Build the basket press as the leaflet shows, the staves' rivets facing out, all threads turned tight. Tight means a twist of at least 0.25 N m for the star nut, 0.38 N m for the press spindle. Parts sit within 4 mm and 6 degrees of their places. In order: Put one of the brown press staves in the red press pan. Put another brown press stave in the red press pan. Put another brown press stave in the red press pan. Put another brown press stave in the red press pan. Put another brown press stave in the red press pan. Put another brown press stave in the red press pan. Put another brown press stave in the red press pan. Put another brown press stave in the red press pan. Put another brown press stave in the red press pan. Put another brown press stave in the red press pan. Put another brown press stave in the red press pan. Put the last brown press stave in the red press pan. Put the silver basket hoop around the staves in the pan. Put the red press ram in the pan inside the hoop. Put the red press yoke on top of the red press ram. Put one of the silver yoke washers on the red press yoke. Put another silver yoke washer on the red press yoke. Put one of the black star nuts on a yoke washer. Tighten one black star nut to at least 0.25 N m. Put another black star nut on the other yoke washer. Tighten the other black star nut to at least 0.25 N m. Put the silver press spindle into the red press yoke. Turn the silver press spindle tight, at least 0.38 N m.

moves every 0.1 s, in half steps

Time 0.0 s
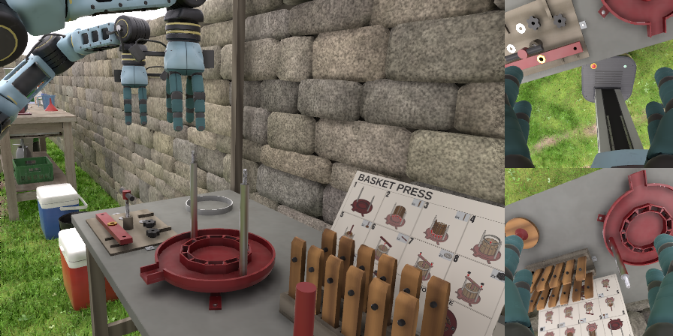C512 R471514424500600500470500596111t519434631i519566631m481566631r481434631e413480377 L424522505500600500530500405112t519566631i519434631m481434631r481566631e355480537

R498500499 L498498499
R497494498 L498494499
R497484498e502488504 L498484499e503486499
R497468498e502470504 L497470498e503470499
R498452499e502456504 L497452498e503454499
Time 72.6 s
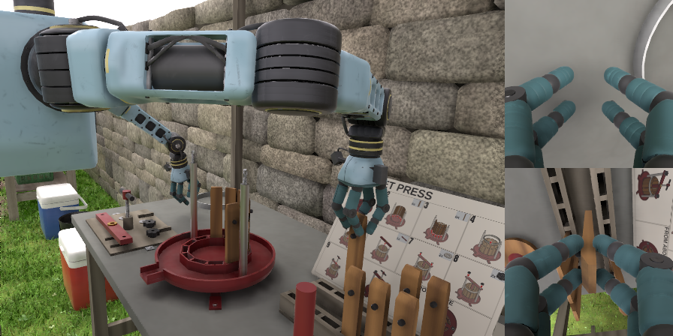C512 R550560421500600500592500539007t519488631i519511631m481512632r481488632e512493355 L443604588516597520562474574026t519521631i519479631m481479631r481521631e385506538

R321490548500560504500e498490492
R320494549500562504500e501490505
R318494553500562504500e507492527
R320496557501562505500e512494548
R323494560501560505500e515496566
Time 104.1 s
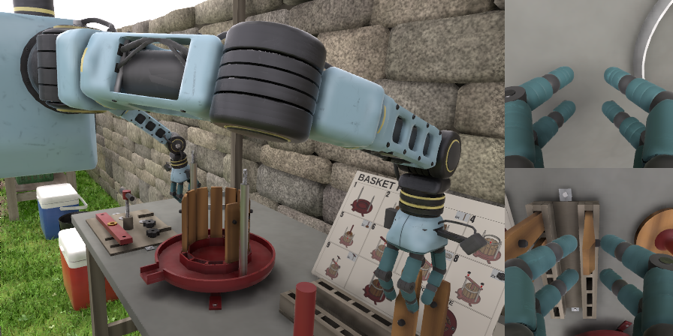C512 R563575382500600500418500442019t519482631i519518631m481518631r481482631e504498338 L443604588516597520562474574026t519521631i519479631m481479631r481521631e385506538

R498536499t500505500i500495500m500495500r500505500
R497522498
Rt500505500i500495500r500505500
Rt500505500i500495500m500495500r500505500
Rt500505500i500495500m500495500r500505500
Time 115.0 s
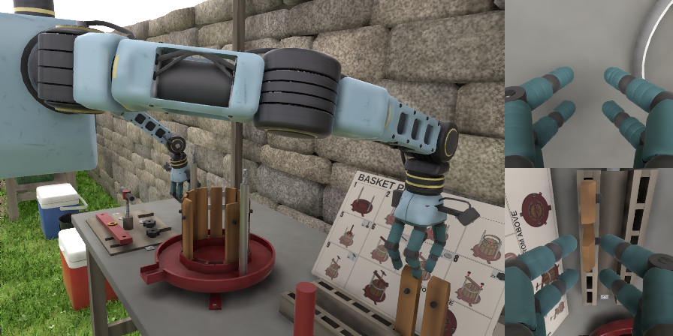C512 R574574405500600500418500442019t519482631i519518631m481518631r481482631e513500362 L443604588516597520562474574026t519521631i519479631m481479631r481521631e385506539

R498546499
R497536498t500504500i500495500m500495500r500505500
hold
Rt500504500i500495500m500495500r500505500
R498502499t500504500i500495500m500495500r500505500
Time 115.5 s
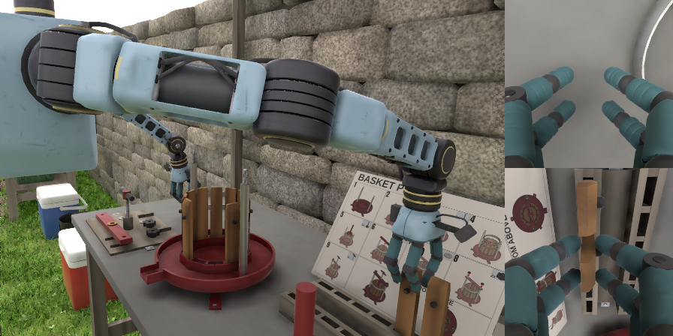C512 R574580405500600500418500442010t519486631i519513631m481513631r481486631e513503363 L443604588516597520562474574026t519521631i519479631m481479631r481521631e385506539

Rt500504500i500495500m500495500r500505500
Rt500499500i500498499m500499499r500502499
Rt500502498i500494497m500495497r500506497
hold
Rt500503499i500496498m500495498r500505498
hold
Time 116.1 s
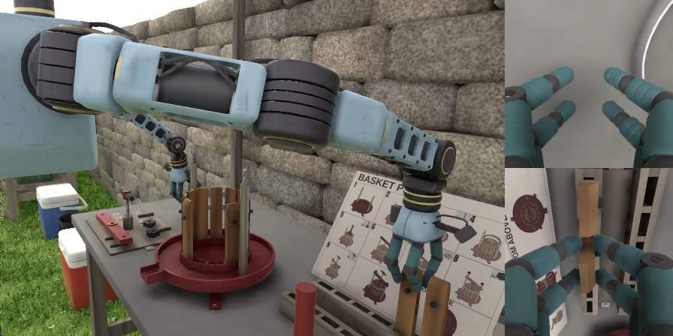C512 R574580405500600500418500442007t519487630i519511631m481512630r481488631e513503363 L443604588516597520562474574026t519521631i519479631m481479631r481521631e385506539

R497494498
R498480499
R498460499
R498428499
R491404500500498500500
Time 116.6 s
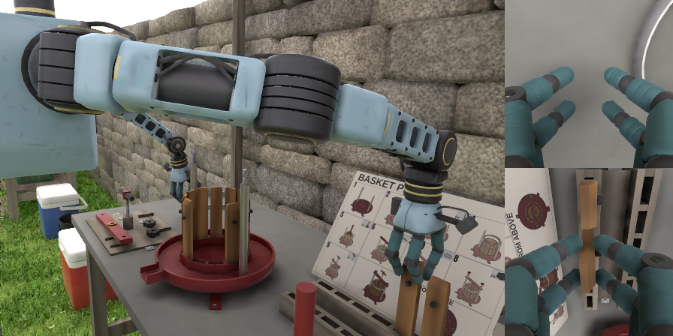C512 R574575405500600500418500442008t519487630i519511631m481512631r481488631e513501362 L443604589516597520562474574026t519521631i519479631m481479631r481521631e385506539

R463402509500496500500
R426416520499490502500
R387438532499486502500
R357456541499482502500
R340466547501480503500
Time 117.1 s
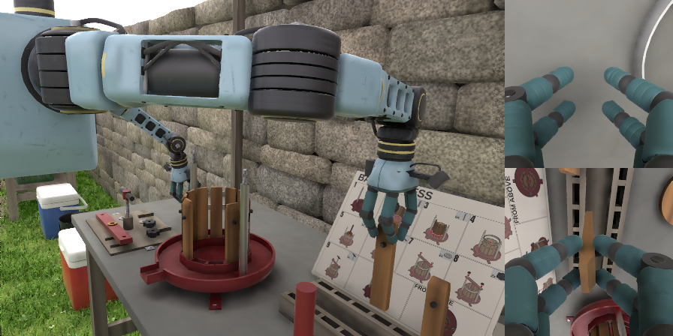C512 R560559410501600500422500437008t519487630i519511631m481512631r481488631e511495351 L443604588516597520562474574026t519521631i519479631m481479631r481521631e385506539

R332472549500480504500e487488470
R332474549500480504500e492486482
R330476548500480504500
R329478550500478504500
R329478550499478506500
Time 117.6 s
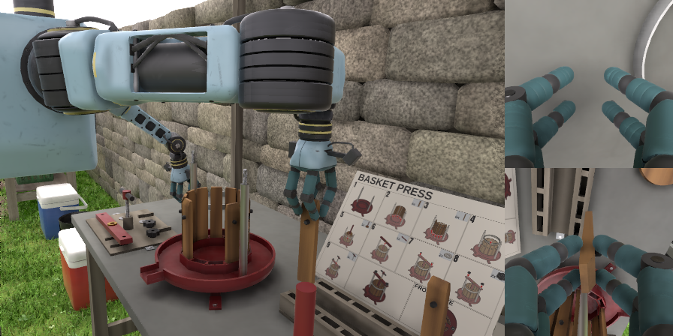C512 R526554421500600500432500427008t519487630i519511631m481512631r481488631e509492347 L443604589516597520562474574026t519521631i519479631m481479631r481521631e385506539

R330480553499478506500
R333482555498480503500
R338488562500480504500e524484592
R349496571500480504500
R366510585500478504500
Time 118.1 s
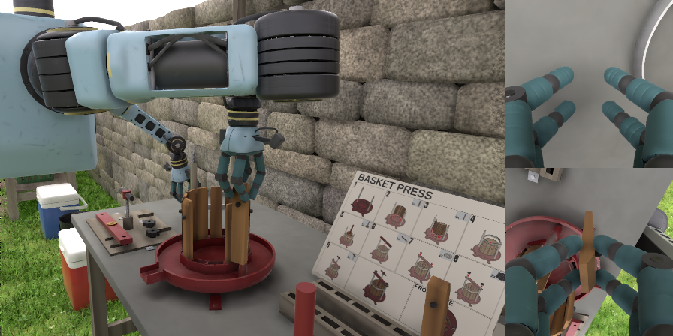C512 R494550434499600498443498418008t519487630i519511631m481512631r481488631e513490360 L443604589516597520562474574026t519521631i519479631m481479631r481521631e385506539

R387524601500478504500
R409540619500480504500
R428550627500482504500
R447548610501484503500
R464538583502488501500
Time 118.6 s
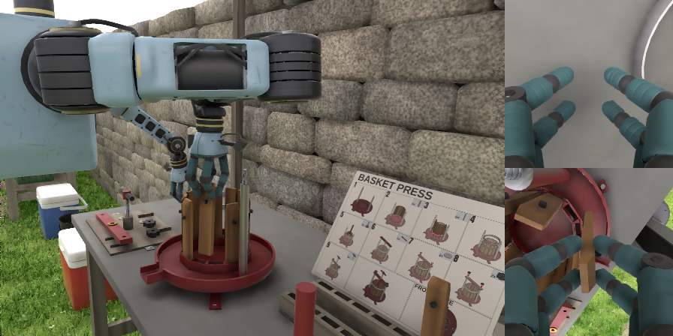C512 R477558457497600496455495411008t519487630i519511631m481512631r481488631e513493391 L443604589516597520562474574026t519521631i519479631m481479631r481521631e385506539

R479526548
R490518522
hold
R497506501
hold
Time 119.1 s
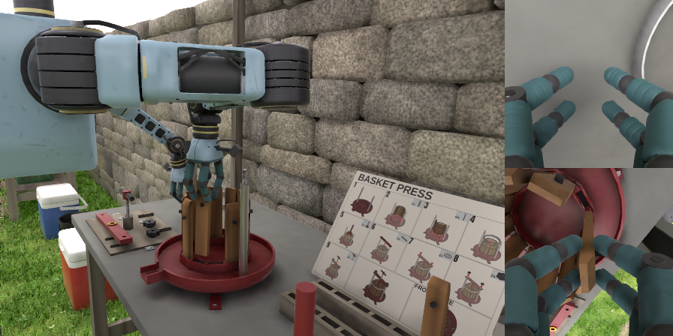C512 R474562463497600497458496409008t519487630i519511631m481512631r481488631e511495398 L443604589516597520562474574026t519521631i519479631m481479631r481521631e385506539

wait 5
R500498496
hold
hold
hold
R492502498500504500500
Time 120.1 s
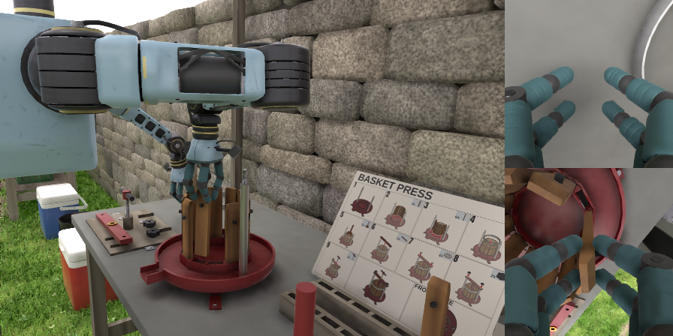C512 R474562463497600497458496409008t519487630i519511631m481512631r481488631e511495397 L443604589516597520562474574026t519521631i519479631m481479631r481521631e385506539

R487506499501506498500
R487516499501506498500
R491524500
R497530498
R498530496
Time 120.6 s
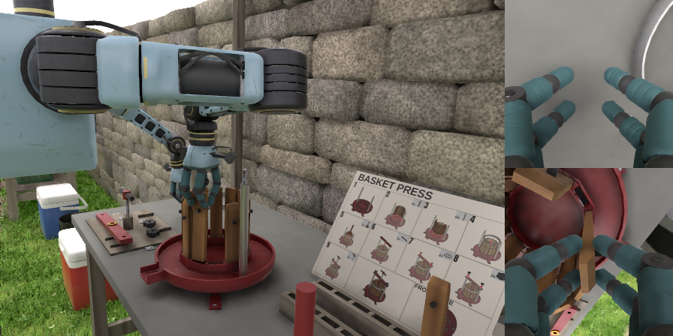C512 R472566464498600497455497411008t519487630i519511631m481512631r481488631e510497399 L443604589516597520562474574026t519521631i519479631m481479631r481521631e385506539

R499520497502500501500
hold
hold
hold
hold
R500512496
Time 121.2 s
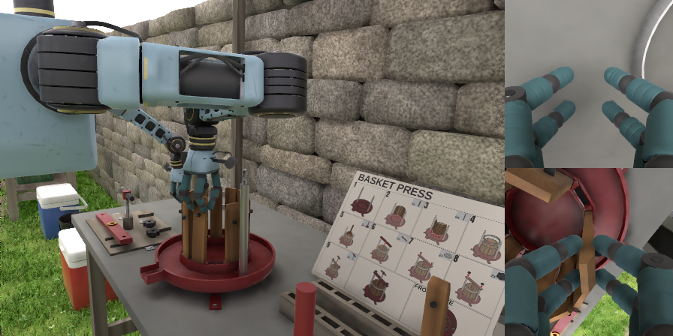C512 R472568464498600498455497411008t519487630i519511631m481512631r481488631e510498399 L443604589516597520562474574026t519521631i519479631m481479631r481521631e385506539

R500522496
R500526496
R499520497i500497499m500496499r500503499
Rt500501500i500499500m500499500r500501500
Rt500499500i500501500m500501500r500499500
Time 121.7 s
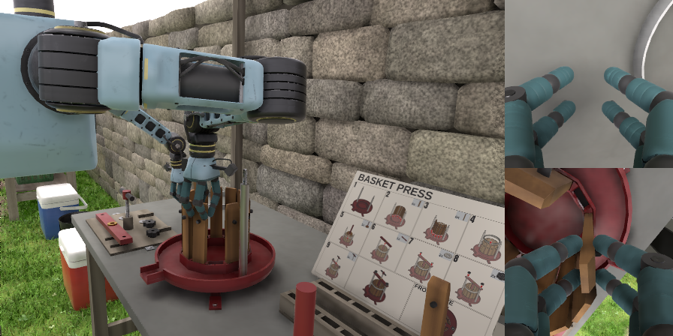C512 R472572463498600498455497411008t519487631i519512631m481513631r481488631e510500399 L443604589516597520562474574026t519521631i519479631m481479631r481521631e385506539

Rt500497500i500503500m500503500r500497500
Rt500496500i500504500m500504500r500496500
hold
R499500497i500504500r500497500
Rm500502500
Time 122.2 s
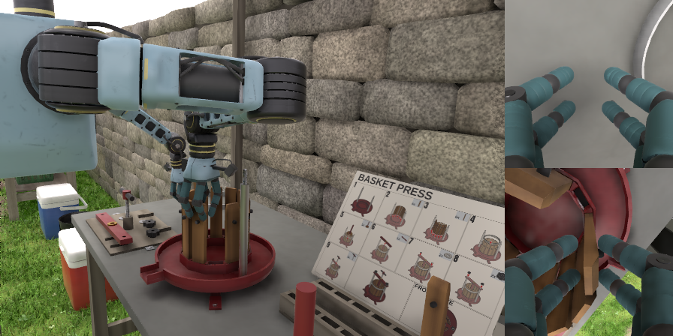C512 R472572463498600498455497411017t519483631i519516631m481517631r481483631e510500399 L443604589516597520562474574026t519521631i519479631m481479631r481521631e385506539

R499498497
R500488500t500499500r500499500
R502472501
R502438501
R505410491501502498500e507452488 Le503504499
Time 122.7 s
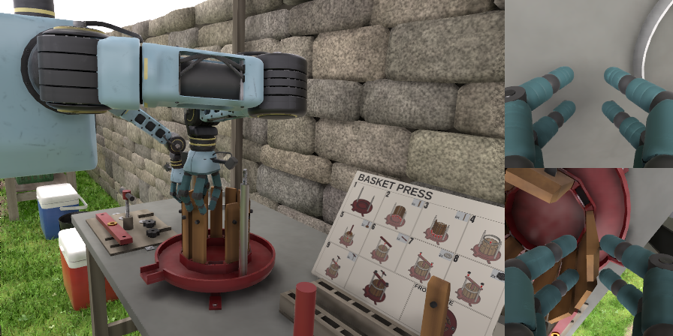C512 R473566464498600498455497411019t519482631i519518631m481518631r481482631e510498399 L443604589516597520562474574026t519521631i519479631m481479631r481521631e385506539

R518414453501506498500e519448446
R536434408501510498500e527464405
R555460370500514500500e528478362
R574476354500516500500
R600484361500518500500
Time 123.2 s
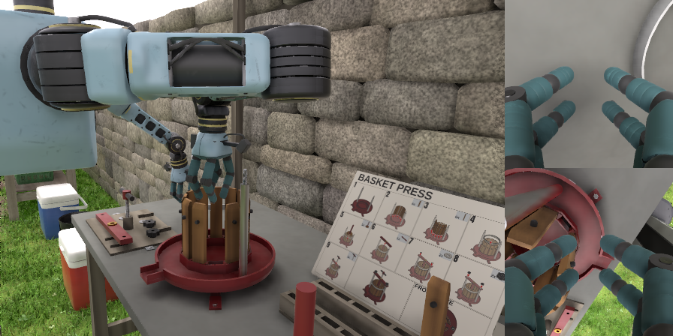C512 R482555444498600500448499415019t519482631i519518631m481518631r481482631e515491379 L443604589516597520562474574026t519521631i519479631m481479631r481521631e385505538

R622488378498520499500
R642490399498520499500
R654494411498520499500
R662504417498518499500
R666512419498518499500
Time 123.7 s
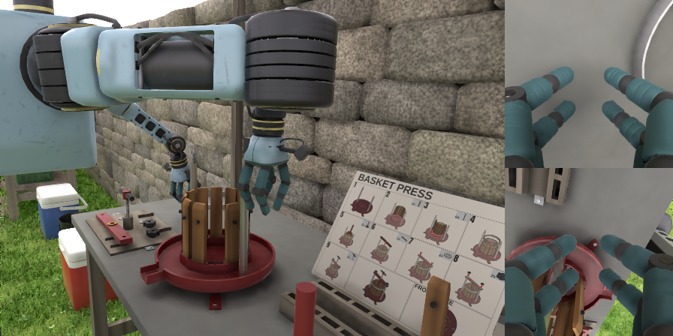C512 R511554425498600500437499422019t519482631i519518631m481518631r481482631e510492350 L443604589516597520562474574026t519521631i519479631m481479631r481521631e385506538

R669520421498518499500
R669522421499520497500
R670528424498520496500
R669532426498520496500
R667538429498520496500e515508527
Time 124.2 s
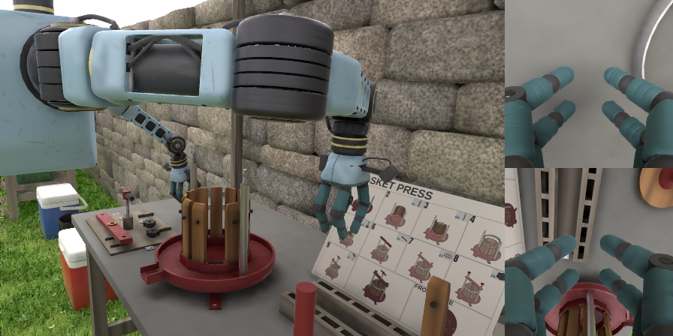C512 R546559410498600500427498431019t519482631i519518631m481518631r481482631e508494344 L443604588516597520562474574026t519521631i519479631m481479631r481521631e385506538

R667542429500518496500e519508543
R666544431500518496500
R658540433499518495500
R631534443499516495500
R595526458499512495500
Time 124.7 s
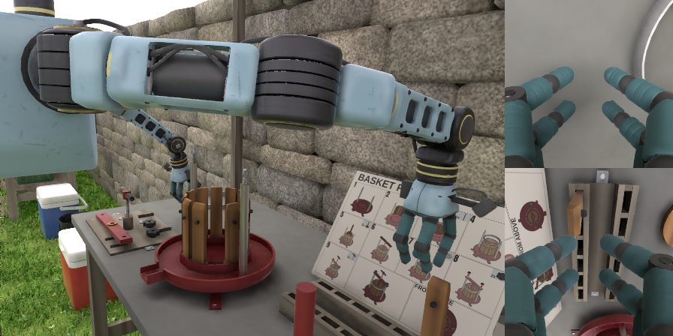C512 R577567397498600500419498441019t519482631i519518631m481518631r481482631e512497356 L443604588516597520562474574026t519521631i519479631m481479631r481521631e385506538

R556516474
hold
hold
hold
hold
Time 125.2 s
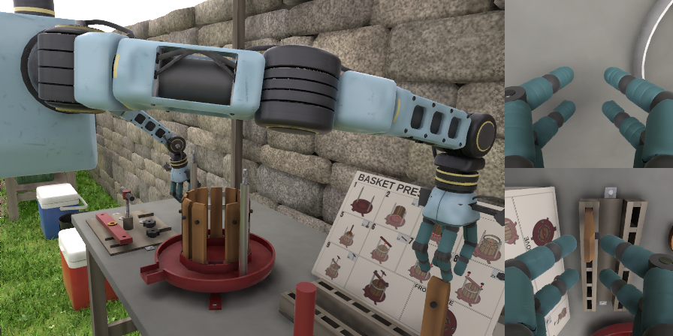C512 R582569395500600500418500442019t519482631i519518631m481518631r481482631e514499362 L443604588516597520562474574026t519521631i519479631m481479631r481521631e385506539

hold
hold
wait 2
R496498500
hold
hold
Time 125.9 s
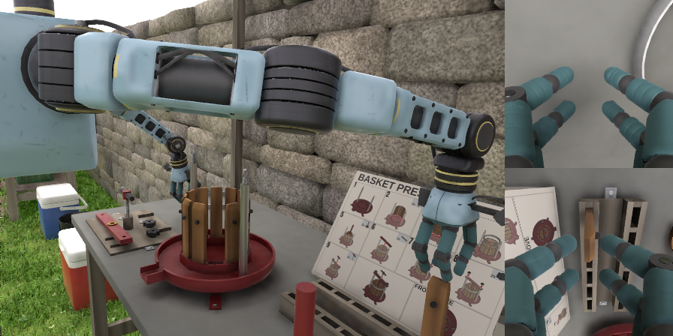C512 R582569395500600500418500442019t519482631i519518631m481518631r481482631e514499362 L443604588516597520562474574026t519521631i519479631m481479631r481521631e385506538

hold
R498514496
R496532495
R498548496
R497554498
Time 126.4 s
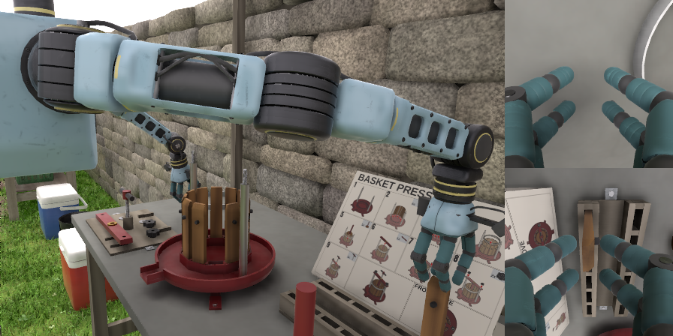C512 R582574395500600500418500442019t519482631i519518631m481518631r481482631e514501363 L443604588516597520562474574026t519521631i519479631m481479631r481521631e385506538

R497548498
R497536498t500504500i500495500m500495500r500505500
R497520498501500498500
Rt500504500i500495500m500495500r500505500
Rt500504500i500495500m500495500r500505500
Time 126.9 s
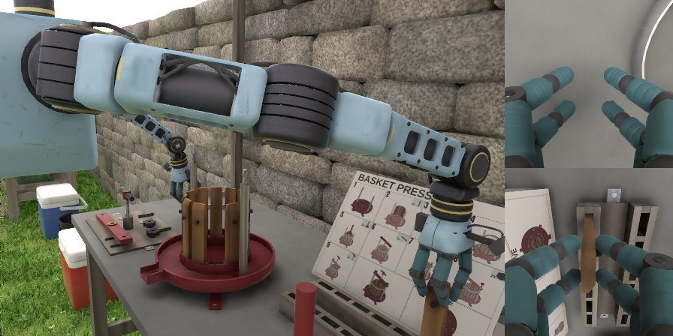C512 R581580395500600500418500442010t519486631i519513631m481513631r481487631e513504365 L443604588516597520562474574026t519521631i519479631m481479631r481521631e385506539

Rt500504500i500495500m500495500r500505500
Rt500500501i500499500m500499500r500501500
Rt500502499i500495498m500495498r500506498
R498500499m500494497r500506497
hold
Rm500495498
R497496498
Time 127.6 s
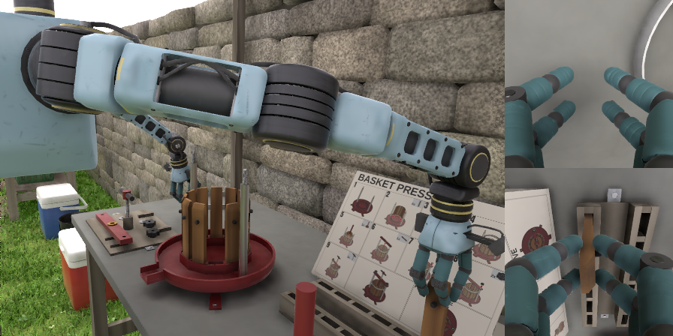C512 R582580395500600500418500442007t519487631i519511631m481512631r481488631e513504365 L443604588516597520562474574026t519521631i519479631m481479631r481521631e385506539

R497480498
R497458498
R497424498
R490400501500498500500
R461398517500490500500
